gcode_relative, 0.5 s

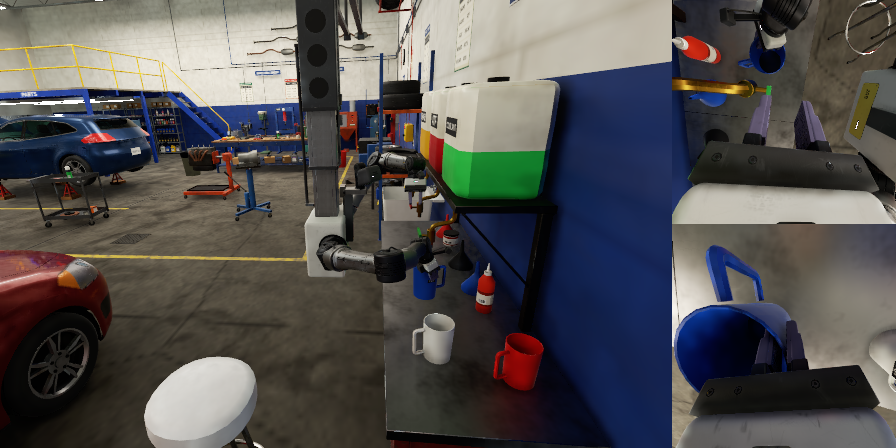R 483 -185 194, 36 20 -91, 39 -92 -4, 10. L 412 -36 494, -1 -45 -89, -100 4 -1, 32. Camera 225 -1542 931, -11 93 -34, 99 11 -4

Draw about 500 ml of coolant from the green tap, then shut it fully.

T1 G91 G1 X19.0 Y63.7 Z-33.8 A0.0 B0.0 C0.0 S0.0
T2 G91 G1 X18.6 Y25.7 Z-91.6 A2.7 B-6.3 C1.5 S31.7
